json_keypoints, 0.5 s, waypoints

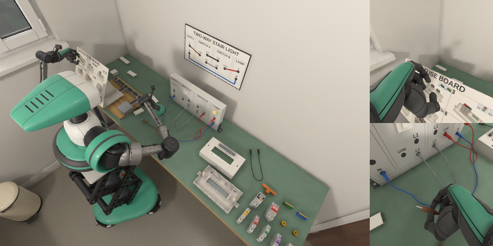R 483 2 96, 21 48 -85, 48 -81 -34, 1, tips 18 34 106, 19 56 108, 6 45 62, -10 43 56, -22 42 51. L 292 525 345, 57 -25 -78, -56 -81 -16, 13, tips 17 -27 106, 17 -67 107, 7 -43 74, -10 -40 66, -22 -39 60. Base. Camera -54 -719 1146, 45 39 -80, 68 -73 2
{"right": {"points": [458.0, -55.8, 198.4, 477.6, 10.8, 100.0, 487.7, -6.2, 92.7], "thumb": [17.8, 34.4, 105.9], "index": [18.6, 55.8, 107.9], "middle": [6.4, 45.2, 62.4], "ring": [-10.0, 42.8, 55.8], "little": [-21.8, 41.6, 50.8]}, "left": {"points": [223.1, 555.0, 438.1, 282.7, 511.8, 341.9, 301.4, 538.7, 347.1], "thumb": [16.9, -27.1, 106.3], "index": [17.2, -67.5, 107.4], "middle": [6.7, -43.2, 73.9], "ring": [-10.1, -40.3, 66.3], "little": [-21.5, -38.6, 59.8]}, "base": [0.0, 0.0, 0.000]}

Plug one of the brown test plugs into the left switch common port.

{"right": {"points": [533.1, -86.2, 181.4, 579.2, -22.2, 90.4, 580.6, -39.8, 80.9], "thumb": [19.0, 44.4, 101.1], "index": [20.8, 45.5, 101.8], "ring": [-10.1, 43.1, 55.6], "little": [-21.4, 41.6, 50.7]}, "left": {"points": [223.2, 554.8, 438.3, 282.8, 511.5, 342.1, 301.5, 538.6, 347.3], "thumb": [16.9, -26.9, 105.8], "index": [17.4, -67.9, 107.1], "middle": [6.7, -43.2, 74.0], "ring": [-10.2, -40.3, 65.6], "little": [-21.3, -38.6, 59.8]}, "base": [0.1, 0.0, 0.000]}
